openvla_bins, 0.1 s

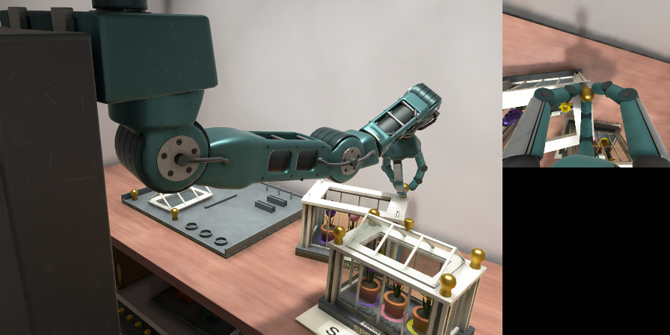R 383 48 1039, 24 88 41, 52 23 -82, 19, tips 0 -17 152, 16 9 153, -16 9 152. Base. Camera 573, 2 -94 -34

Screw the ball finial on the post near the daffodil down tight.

128 128 128 127 159 139 8 128 128 128 128 128 128 128 128 128 128 128 128
